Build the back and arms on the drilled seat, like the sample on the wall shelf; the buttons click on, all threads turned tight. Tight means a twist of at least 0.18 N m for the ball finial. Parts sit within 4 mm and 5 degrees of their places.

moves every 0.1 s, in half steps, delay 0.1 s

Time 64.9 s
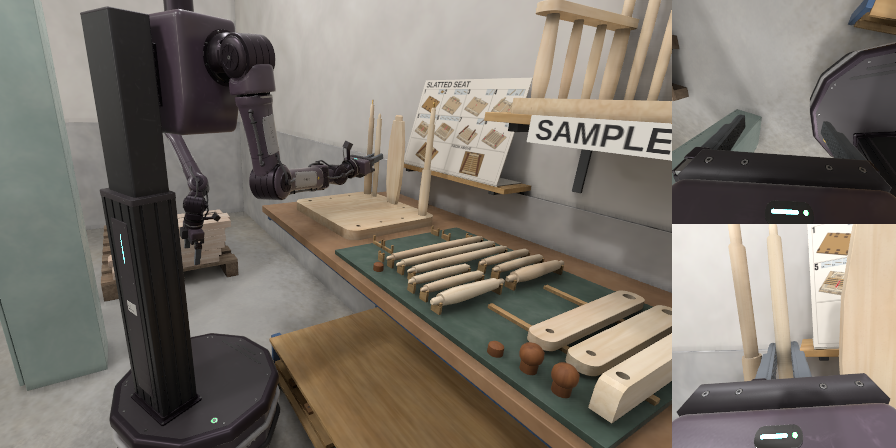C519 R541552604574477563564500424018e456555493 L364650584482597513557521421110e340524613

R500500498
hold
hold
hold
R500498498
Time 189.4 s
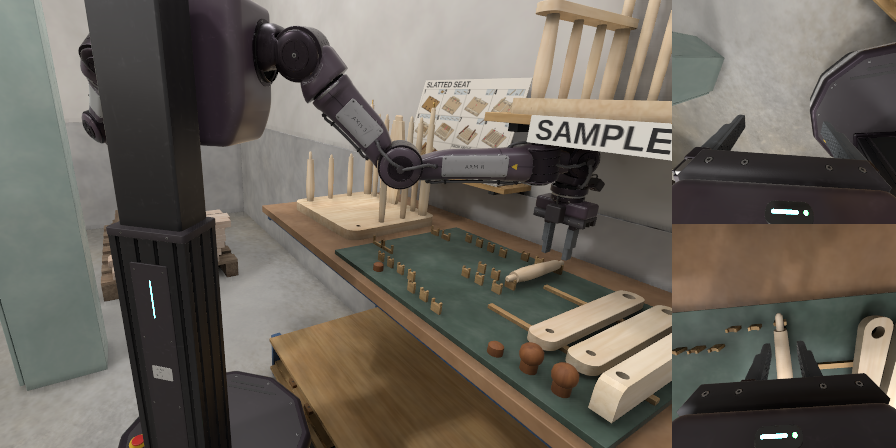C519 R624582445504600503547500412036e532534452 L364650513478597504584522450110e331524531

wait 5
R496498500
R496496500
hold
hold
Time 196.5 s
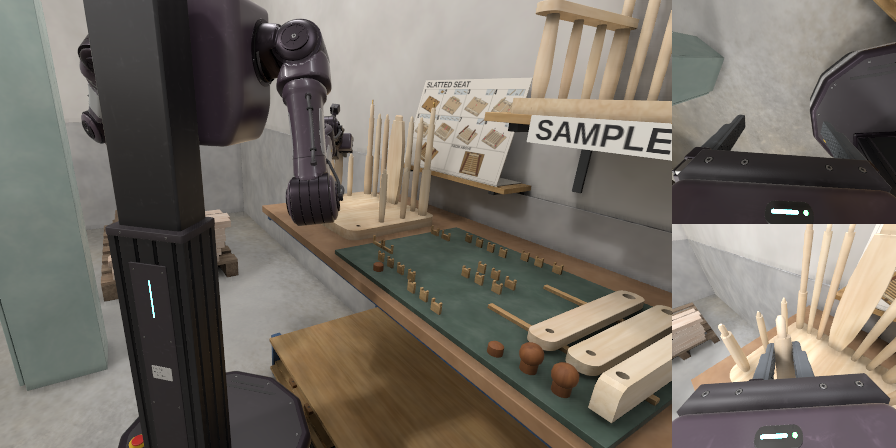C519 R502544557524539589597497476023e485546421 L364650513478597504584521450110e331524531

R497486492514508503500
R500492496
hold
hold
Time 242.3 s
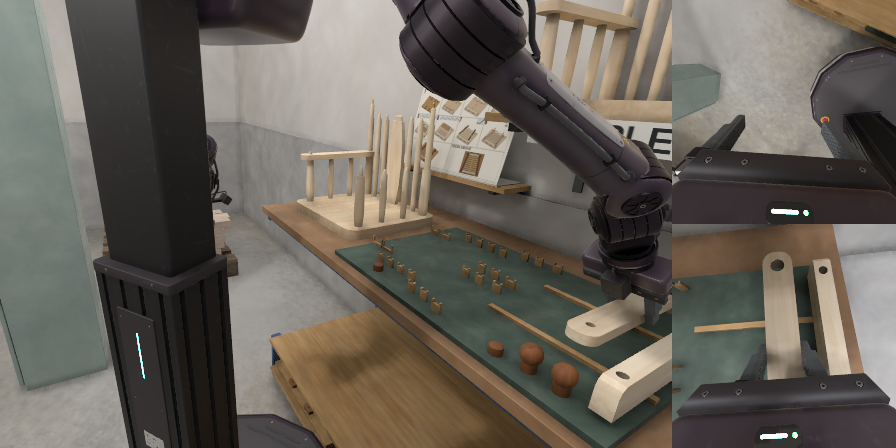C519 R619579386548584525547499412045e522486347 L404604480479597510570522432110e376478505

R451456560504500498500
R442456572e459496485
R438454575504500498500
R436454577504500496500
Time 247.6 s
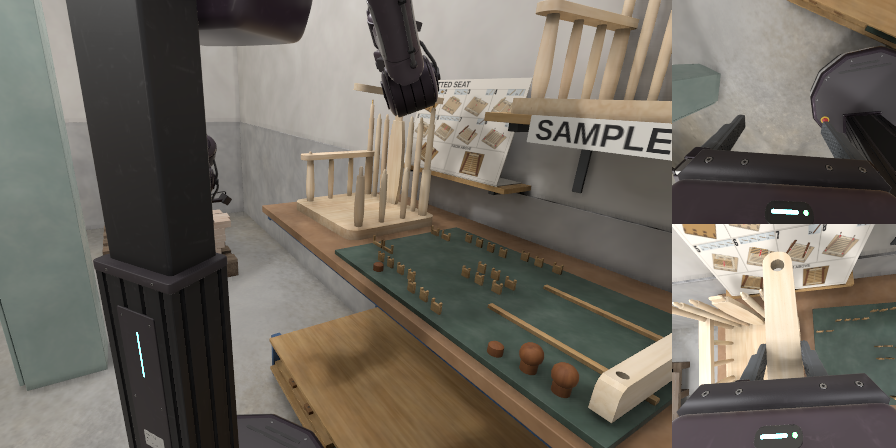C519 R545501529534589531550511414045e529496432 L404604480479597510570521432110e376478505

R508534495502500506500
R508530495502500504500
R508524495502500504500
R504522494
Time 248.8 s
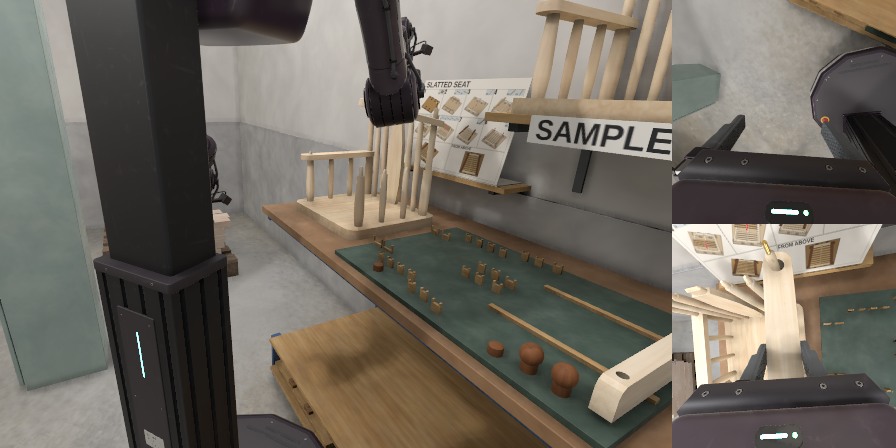C519 R547512528522592533550519415045e520500429 L404604480479597510570521432110e376478505

R496498498502500502500
R494504498500502494500
R492506499499502490500
R492508499497502488500
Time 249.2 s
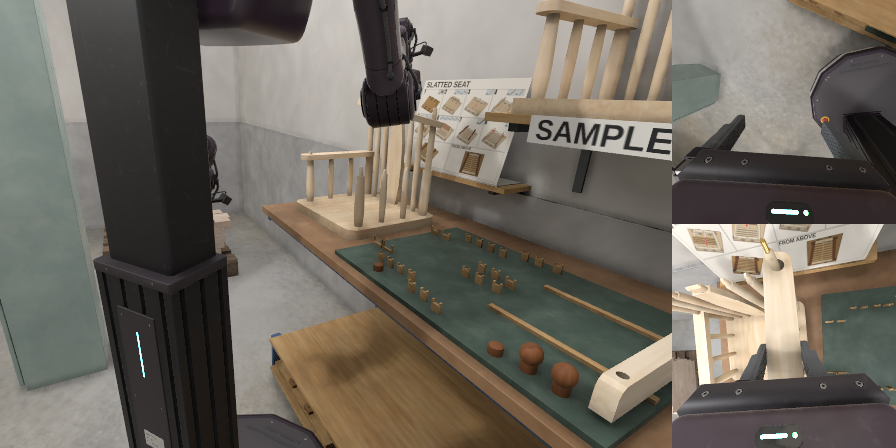C519 R546513529524591533550518415045e522500428 L404604480479597510570521432110e376478505

R494512500497500486500
R494516500497500486500
R496518500497502484500
R498518500497502482500
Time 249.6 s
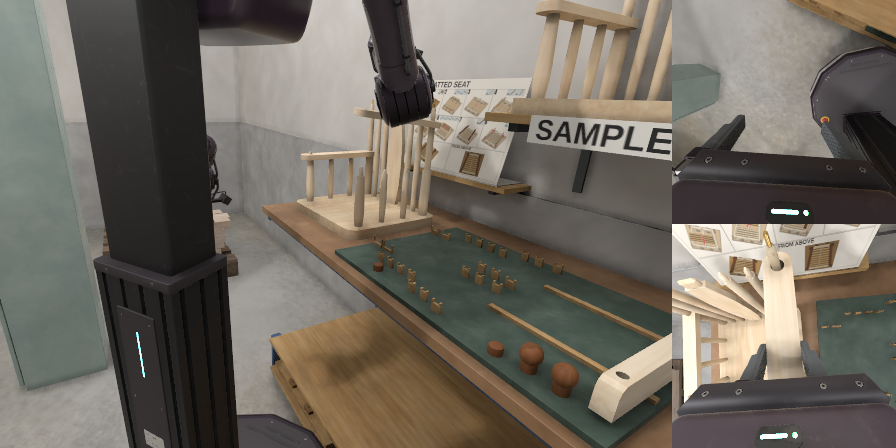C519 R545517529535589530550509414045e529499427 L404604480479597510570521432110e376478505

R498516498497500484500
R498514496497500488500
R498508496
hold
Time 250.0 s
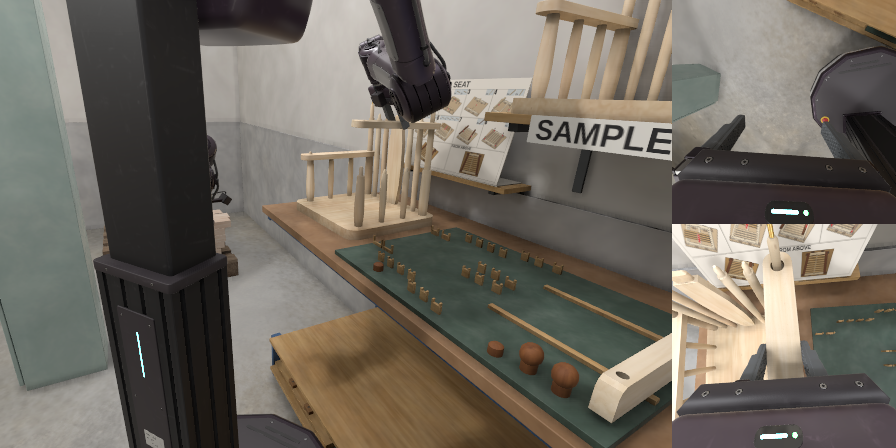C519 R545520529544585528550503414045e534496427 L404604480479597510570521432110e376478505

hold
hold
hold
R500506498498500496500
R498516500496500494500
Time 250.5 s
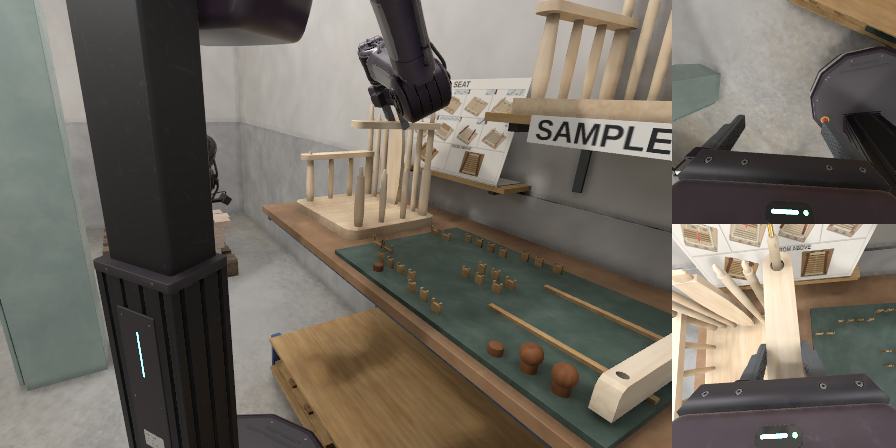C519 R544521529544585528551502414045e534496427 L404604480479597510570521432110e376478505

R500528500496500496500
R500540498
R500546496
R500548496
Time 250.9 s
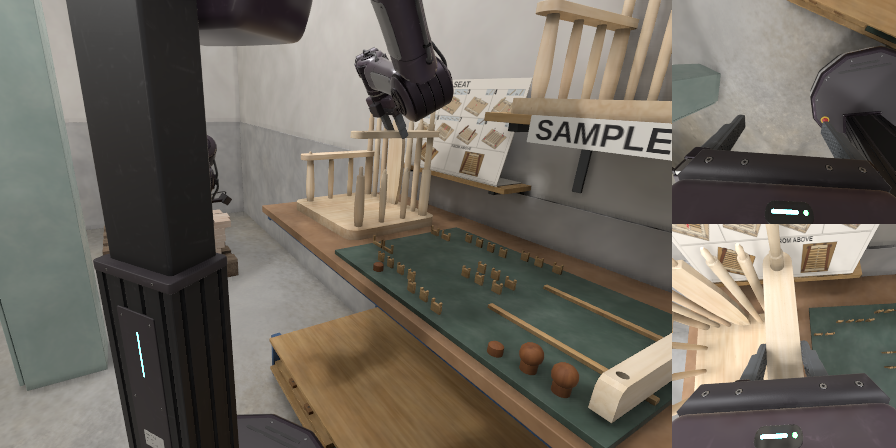C519 R544529530546585526551499414045e534496427 L404604480479597510570521432110e376478505

R500548496
R500546496
R500538496
R498530496
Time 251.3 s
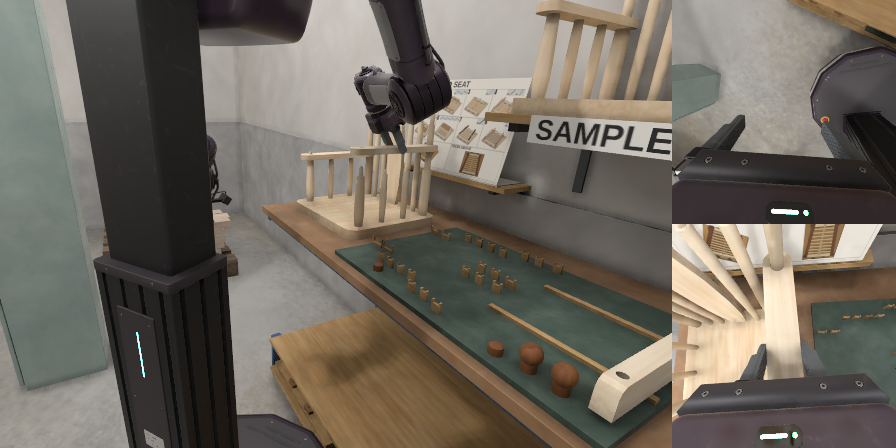C519 R544540530546585526551499414045e533497426 L404604480479597510570521432110e376478505

R498514498
hold
hold
hold
hold
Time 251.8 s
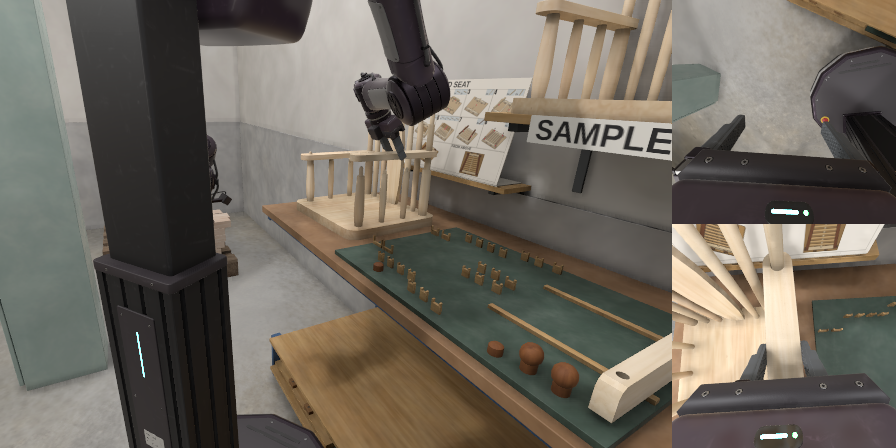C519 R544542530546585526551499414045e532498425 L404604480479597510570521432110e376478505

R500500496
R500504496500500502500
R500508496
R500510498
R502510498502500500500
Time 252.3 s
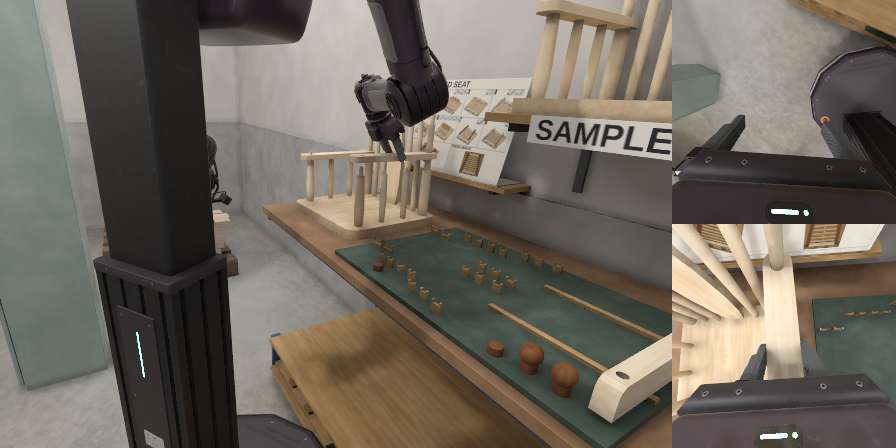C519 R544544530545585526551500414045e532498425 L404604480479597510570521432110e376478505

R502508496
R500508496
R500510496
R500510498
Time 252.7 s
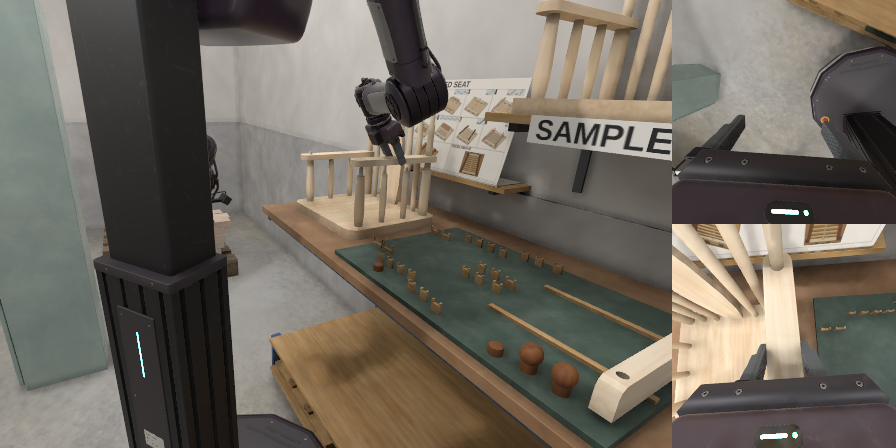C519 R544546530545585527551500414045e531498425 L404604480479597510570521432110e376478505

R500508498
R500508496
R500508496500500498500
R500510496
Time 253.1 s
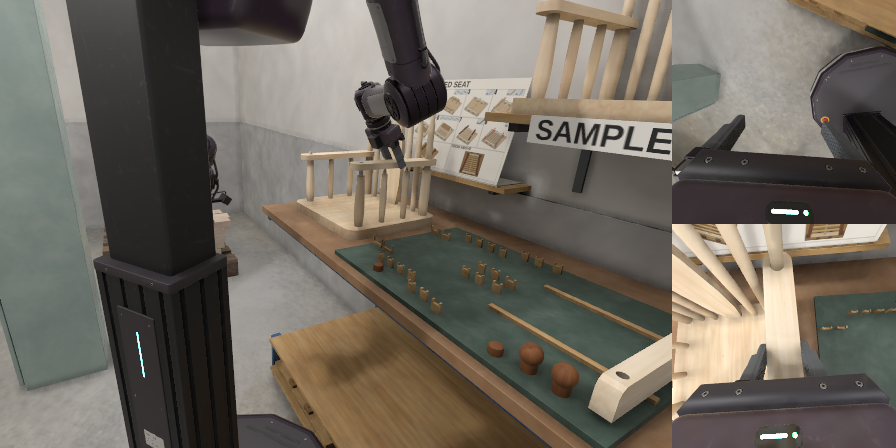C519 R544549529545585526551500414045e531498425 L404604480479597510570521432110e376478505

R500508498
R500508498502500500500
R500508498
R500510496
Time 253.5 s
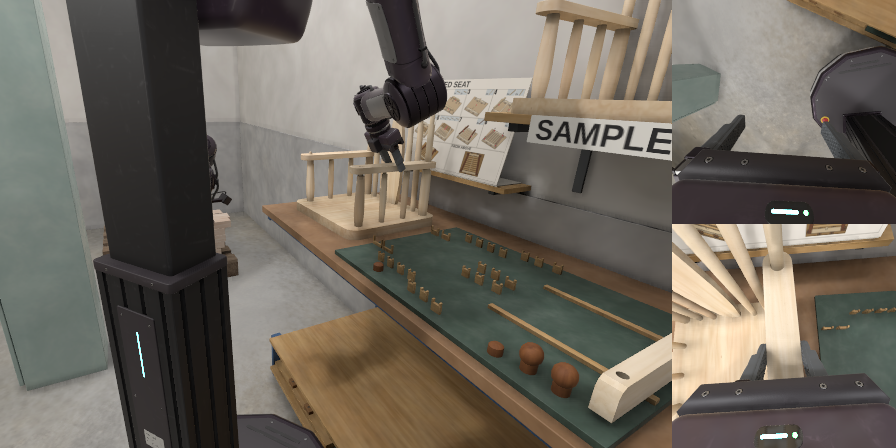C519 R545551530546585527550500414045e531499425 L404604480479597510570521432110e376478505

R500510496
R500506498
hold
hold
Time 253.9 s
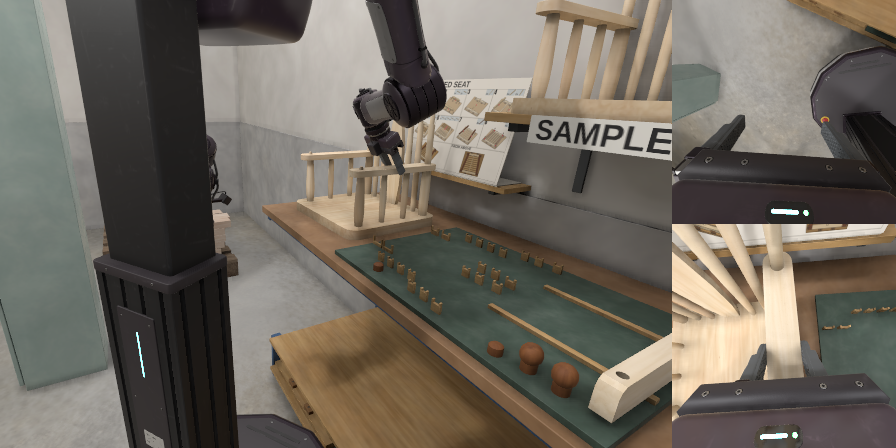C519 R544553530546584527550500414045e531499425 L404604480479597510570521432110e376478505

R500500496500500500513
R500502496
hold
hold
hold
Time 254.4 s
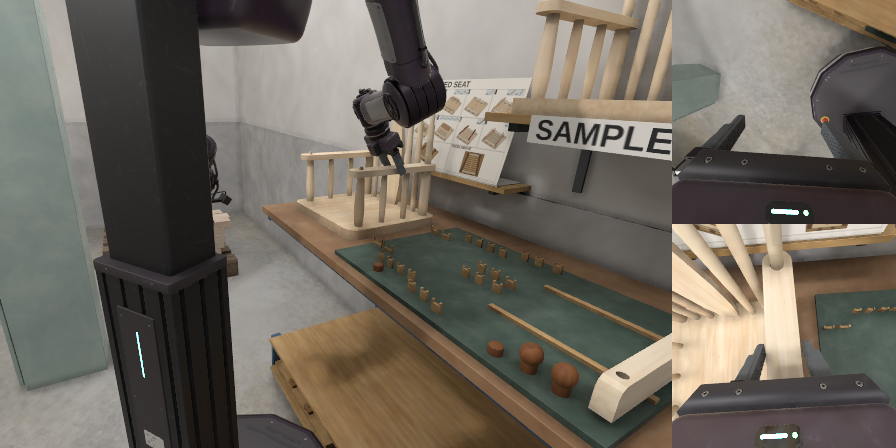C519 R544553529546584527550500414058e531499425 L404604480479597510570521432110e376478505

hold
hold
R498484496
R493466493
R489450489
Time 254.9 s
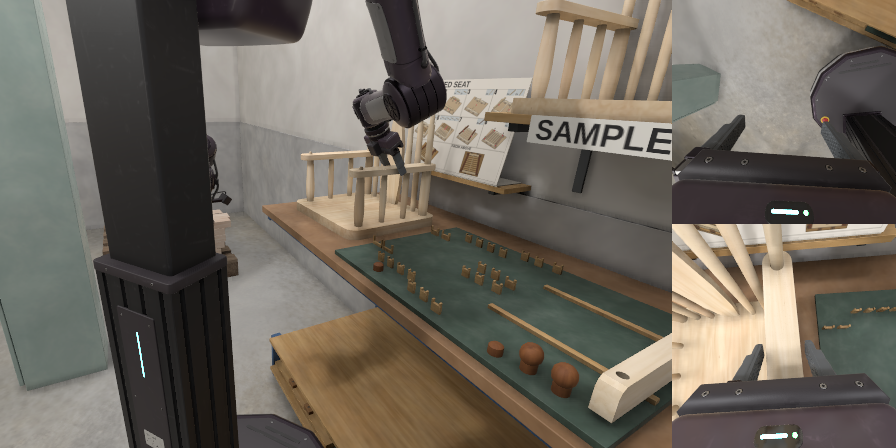C519 R544551529546584527550500414058e531498425 L404604480479597510570521432110e376478505

R487442485
R486448477500498502500
R487462465498496504500
R486482449498492506500
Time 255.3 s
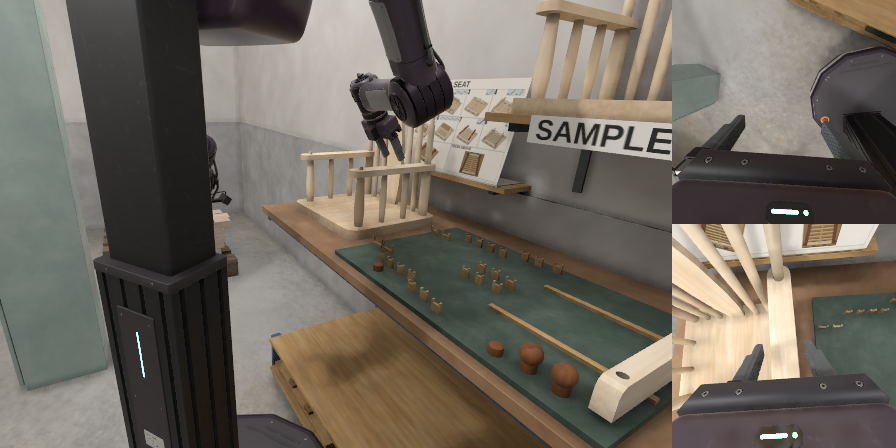C519 R541540526545585528551501414058e534499421 L404604480479597510570521432110e376478505

R487496431495490508500
R487512415493488509500
R485524407493484511500
R484536404491482513500
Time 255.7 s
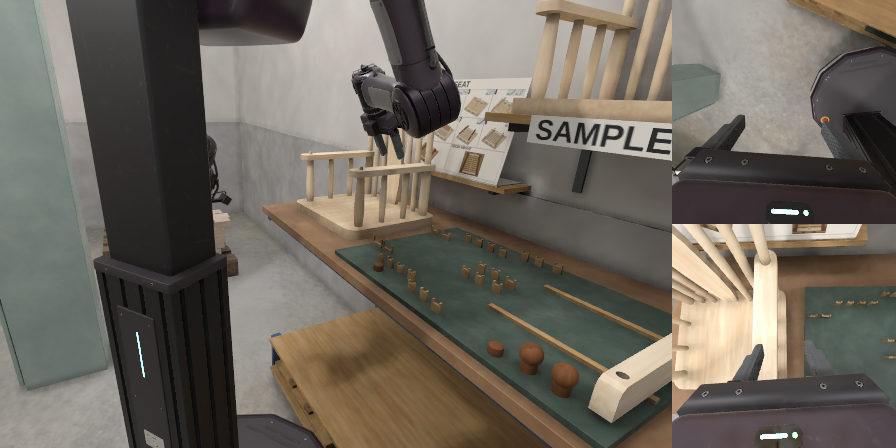C519 R537540510537589528559501419058e530504403 L404604480479597510570521432110e376478505

R486544405489484511500
R485552411489484509500
R487558415489484509500
R485562415489486509500
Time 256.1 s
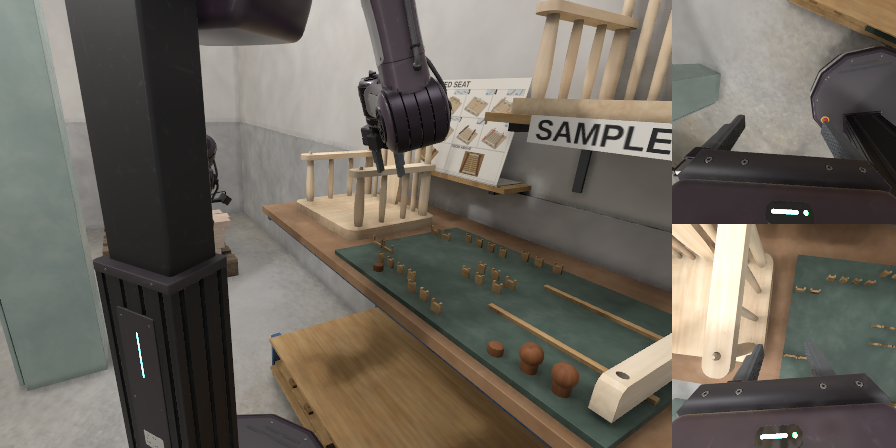C519 R534551490525593525569501427058e519507384 L404604480479597510570521432110e376478505

R485562415489486509500
R483562416489488507500e463488441
R480562418490490505500
R482564418492490505500
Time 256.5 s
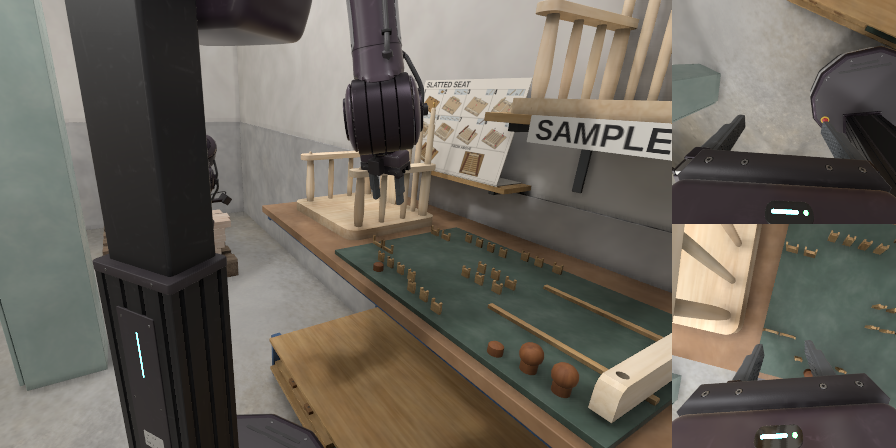C519 R530565472517597520576500435058e510504370 L404604480479597510570521432110e376478505

R480564418494492506500
R478560422494494506500
R477554430496496504500
R482544444496498504500
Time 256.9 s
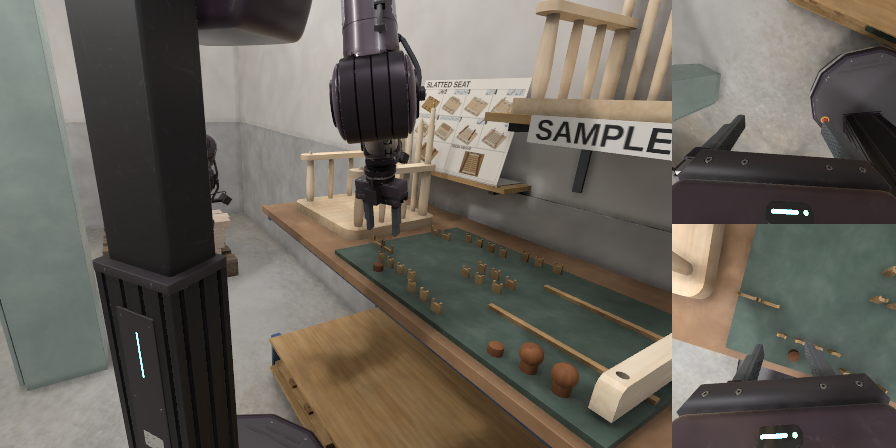C519 R526578455512598515579500439058e506499359 L404604480479597510570521432110e376478505

R487532459
R492518477498498502500
R497506490
hold
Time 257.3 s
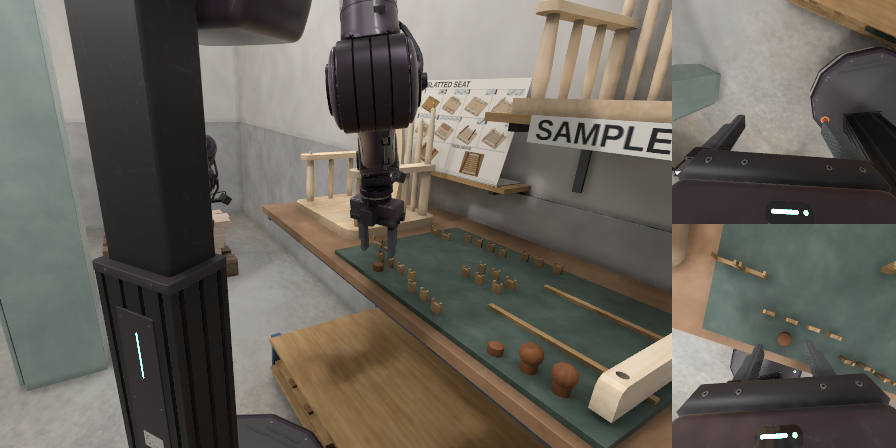C519 R523584447510599514580500440058e505497357 L404604480479597510570521432110e376478505

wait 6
R500500500
hold
hold
R500500500502500500480
hold
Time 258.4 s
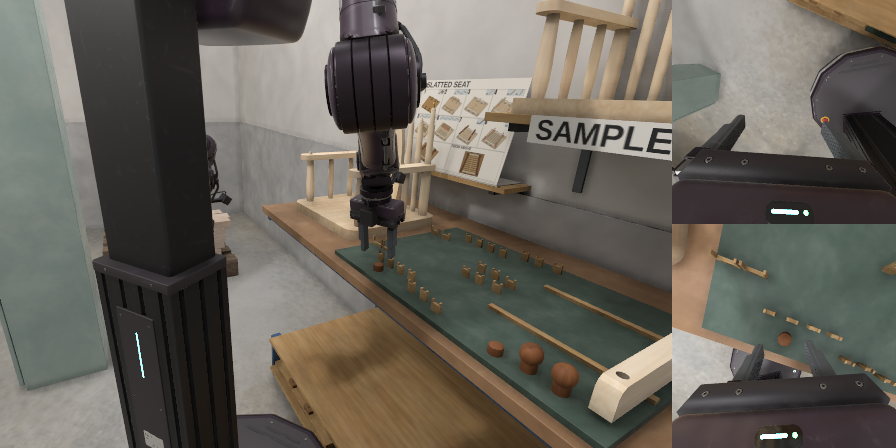C519 R523584448510599514580500440058e505497357 L404604480479597510570521432110e376478505

hold
hold
hold
hold
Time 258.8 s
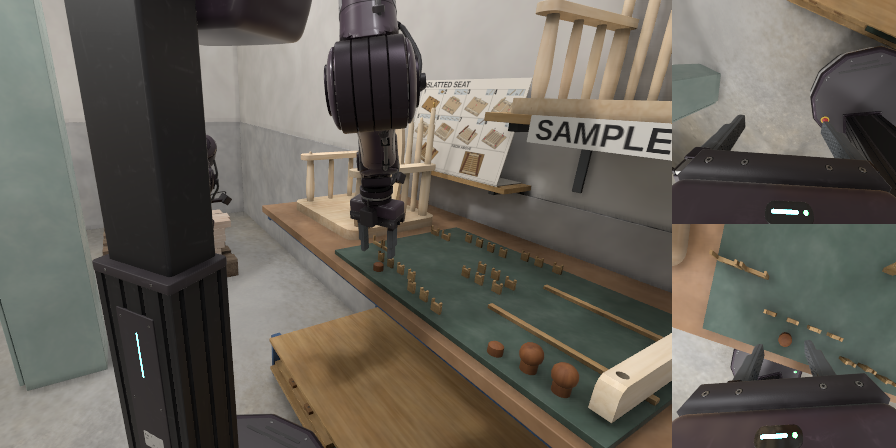C519 R523585448510598514580500440044e505497357 L404604480479597510570521432110e376478505

hold
R500508498
R504520500
R506530502
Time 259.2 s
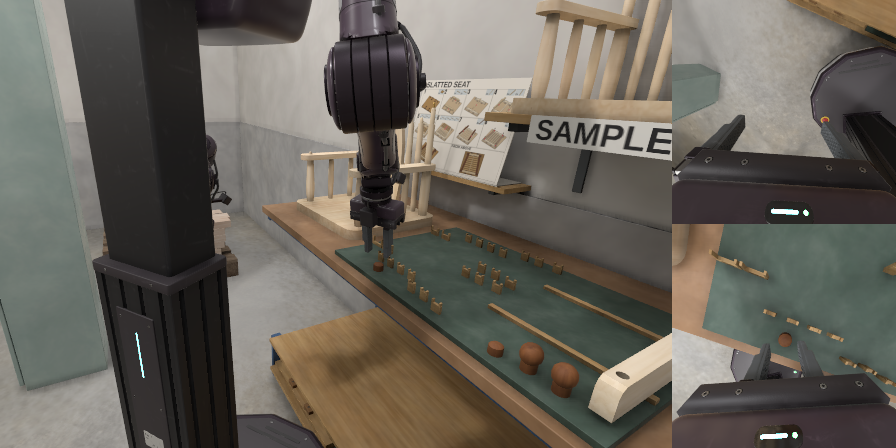C519 R523586448510598514580500440038e505498358 L404604480479597510570521432110e376478505

R504532504
R504530502
R504526502
R500518500
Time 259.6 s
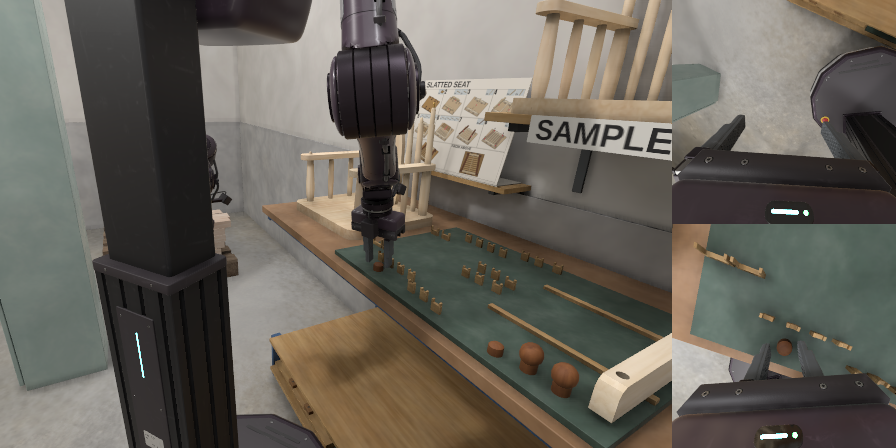C519 R525593449510598514580500440038e506500361 L404604480479597510570521432110e376478505

hold
hold
R500498498500500500462
hold
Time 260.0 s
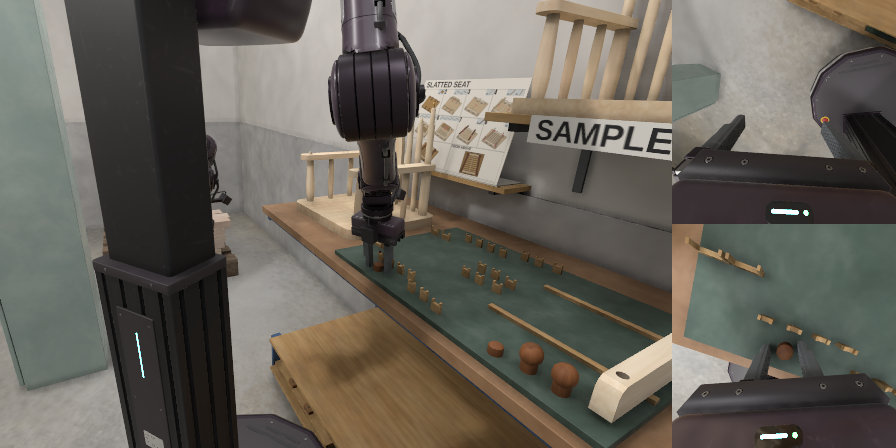C519 R524594449510598514580500440038e506500361 L404604480479597510570521432110e376478505

hold
hold
hold
hold
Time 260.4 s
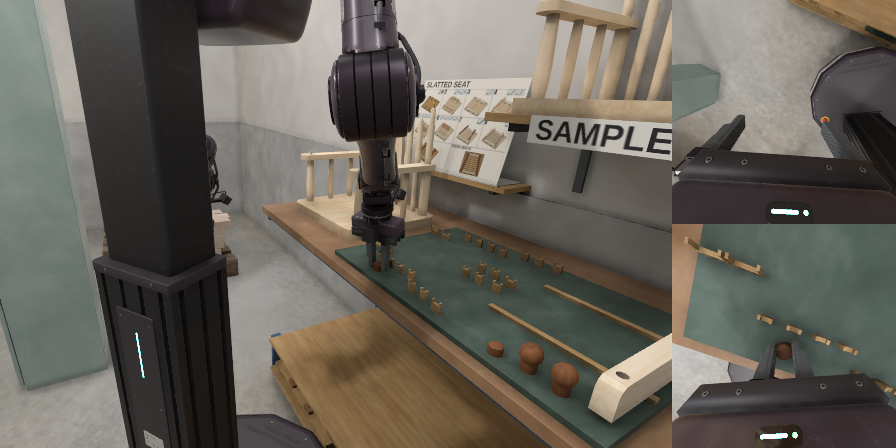C519 R524594449510598514580500440022e506500361 L404604480479597510570521432110e376478505

hold
R500488498
R500470498
R500454500
R498444504500502498500
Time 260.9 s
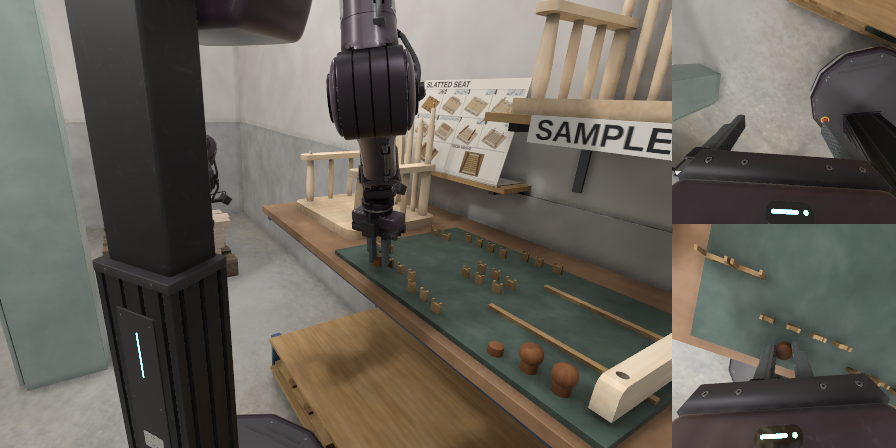C519 R525588449510598514580500440022e505499359 L404604480479597510570521432110e376478505

R493444511
R488452519502504498500
R482456531502508498500
R477452540500510498500
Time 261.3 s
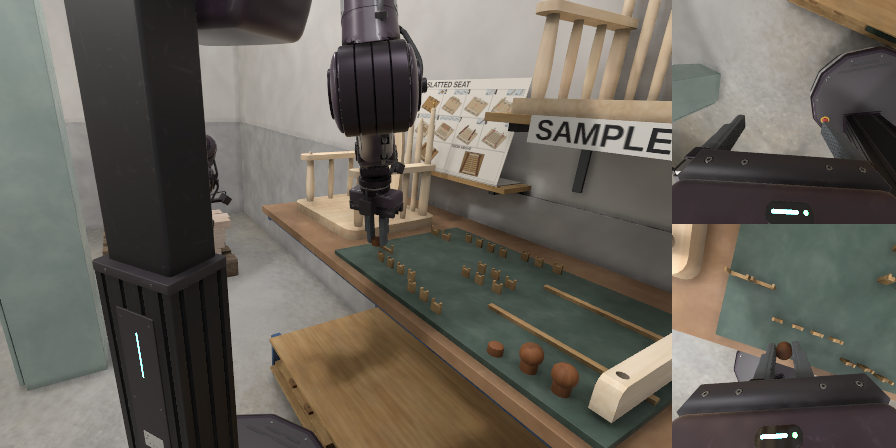C519 R522578454512598515578500437022e507499359 L404604480479597510570521432110e376478505

R474446544500510500500
R474444544500510502500
R479452536500508502500
R486464525500504502500
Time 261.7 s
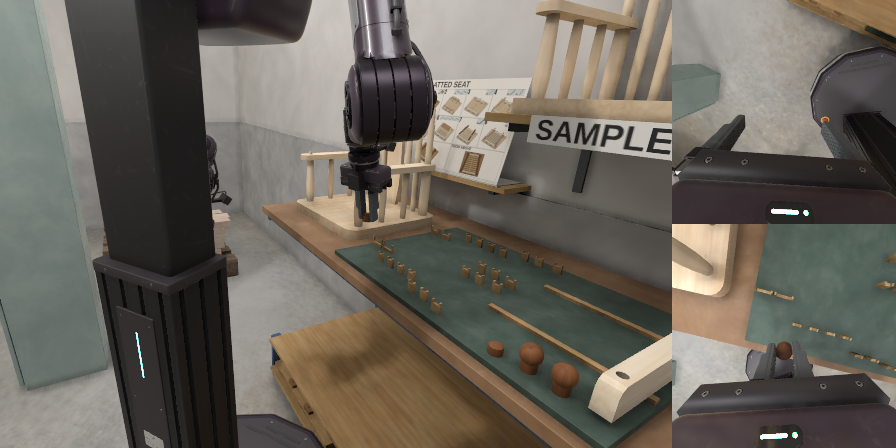C519 R517566464513598513573500432022e511502366 L404604480479597510570521432110e376478505

R493480513500502502500
R498492504
hold
hold
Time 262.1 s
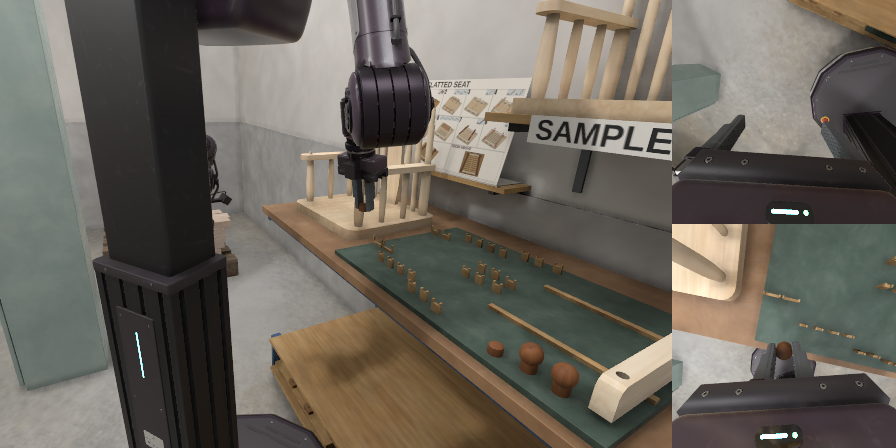C519 R516564466512598513573500431022e511503368 L404604480479597510570521432110e376478505

hold
B503504504
B511513516
B521525530
B529535542
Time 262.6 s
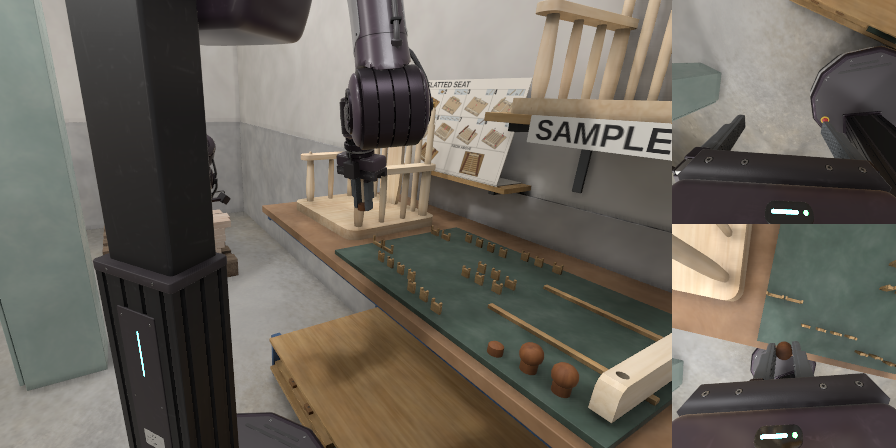C519 R513564471511598514575501434022e510503378 L400604482479597510572522434110e369478508

B534542549
B534543550
B531539546
B524530537
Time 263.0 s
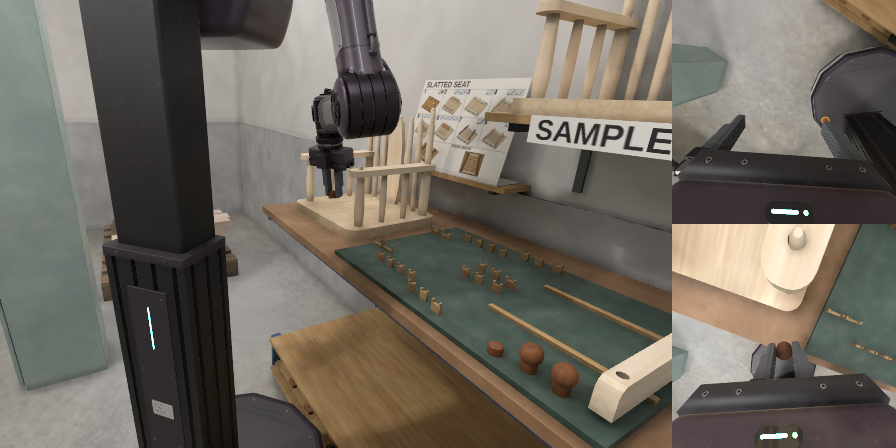C519 R492564504510598514584500445022e503503409 L379605498478597505581521445110e344478517

B515519524
B506507509
hold
hold
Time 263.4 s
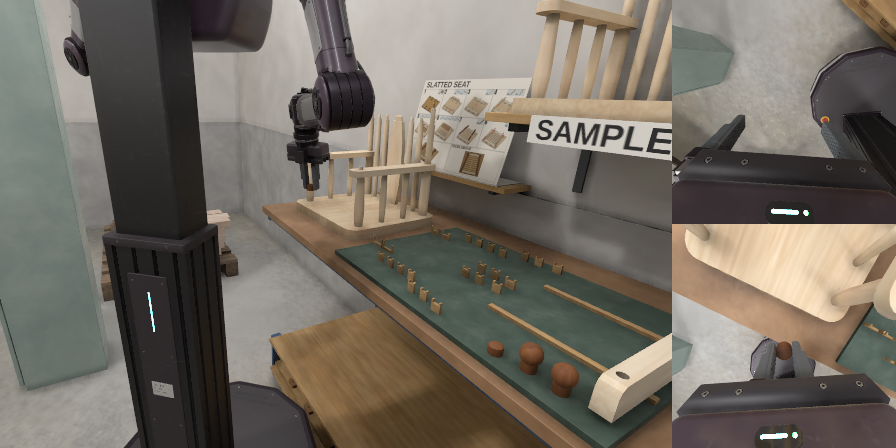C519 R482563513509598515587500450022e501503416 L370604501478597504584521450110e337478518

hold
hold
hold
hold
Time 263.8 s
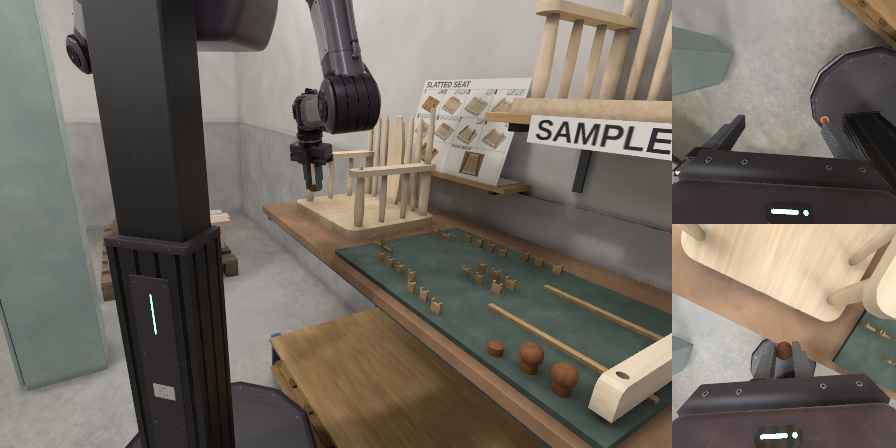C519 R483564513509598516587500450022e501503417 L371604501478597504584522450110e338478518

hold
hold
hold
R501492518500502500500
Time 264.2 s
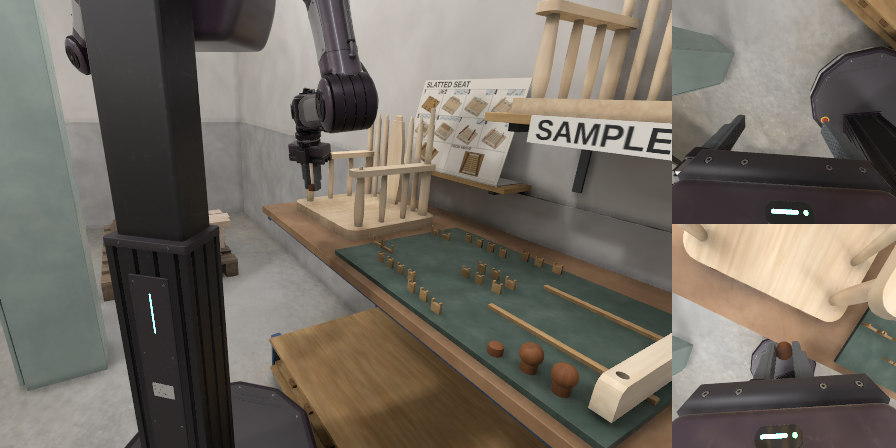C519 R483564513509598516587500450022e501503417 L370604501478597505584521450110e337478518

R499484540502504500500
R495476560502504500500
R494470576502504498500
R495464584502506498500
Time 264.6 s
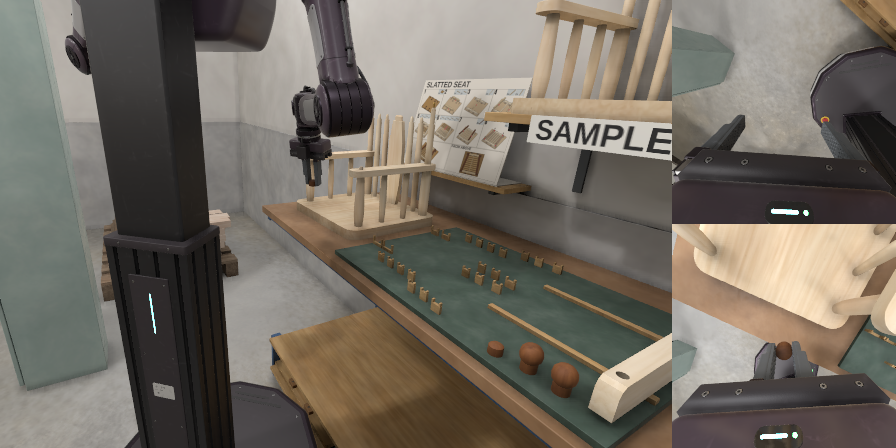C519 R483560523509598516585500448022e499507429 L370604501478597504584521450110e338478518

R493458586502506498500
R491452584502504498500
R489448581502502498500
R488446579502502498500
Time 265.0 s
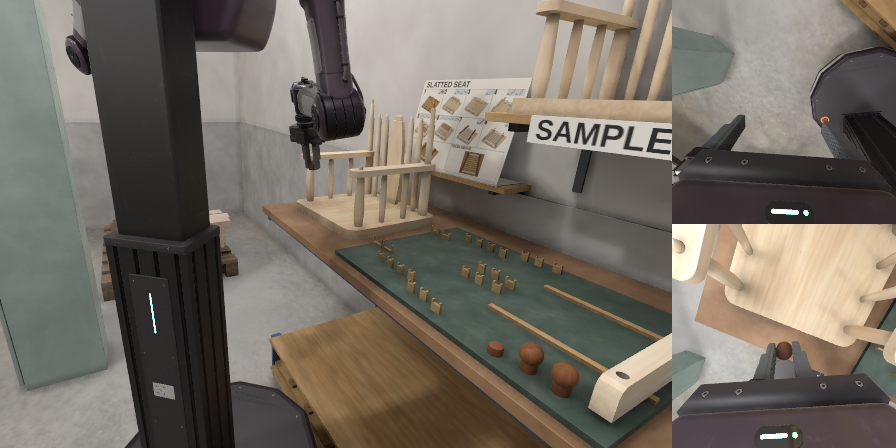C519 R481551542512598517583499445022e497509448 L371604501478597504584521450110e338478518

R488446579
R489452581500502500500
R489460583
R493474582500504502500
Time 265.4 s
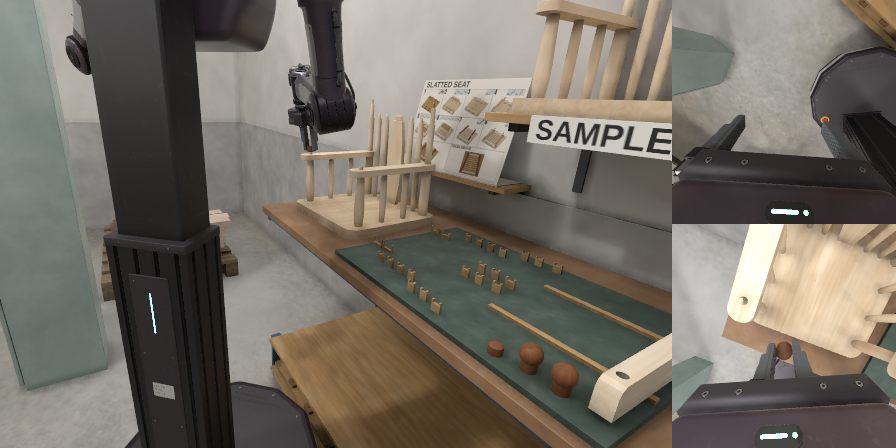C519 R478540561513598517583499444022e492505468 L370604501478597504584521450110e337478518

R498490576498506504500
R499506564498504504500
R500518550500502504500
R502524528500502502500
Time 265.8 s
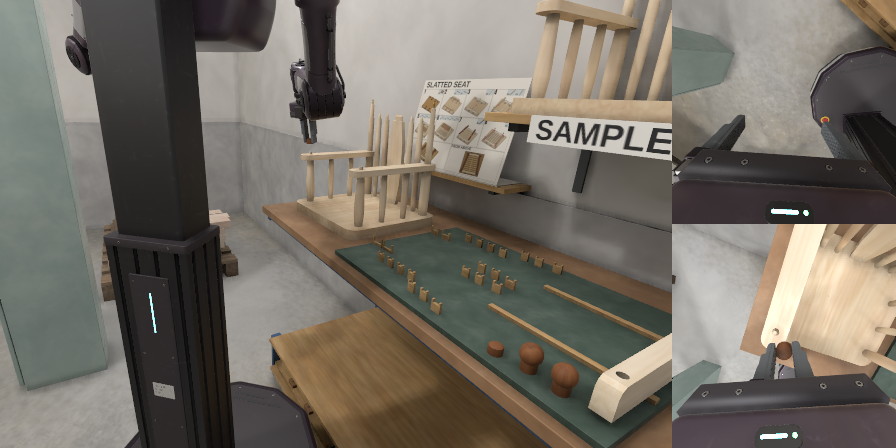C519 R477539577511598514581499441022e487500482 L370604501478597504584521450110e337478518

R503524510
R502514500
R502504498
hold
